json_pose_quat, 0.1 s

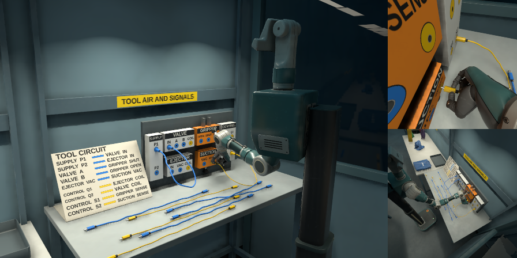R 592 -435 79, 54 13 -83, -30 -89 -34, 2, tips 17 34 106, 19 57 108, 7 45 63, -10 43 56, -22 42 50. Base. Camera -340 1050 661, 58 -79 -21, -81 -59 1
{"arm": {"position": [0.592, -0.435, 0.079], "rotation": [0.126, -0.936, 0.194, -0.264], "gripper": 0.002, "thumb": [0.017, 0.034, 0.106], "index": [0.019, 0.057, 0.108], "middle": [0.007, 0.045, 0.063], "ring": [-0.010, 0.043, 0.056], "little": [-0.022, 0.042, 0.050]}, "base": [0.000, 0.000, 0.000]}

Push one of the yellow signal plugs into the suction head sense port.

{"arm": {"position": [0.593, -0.435, 0.080], "rotation": [0.126, -0.936, 0.194, -0.265], "gripper": 0.000, "thumb": [0.019, 0.047, 0.100], "index": [0.021, 0.043, 0.099], "middle": [0.007, 0.045, 0.062], "little": [-0.021, 0.042, 0.051]}}
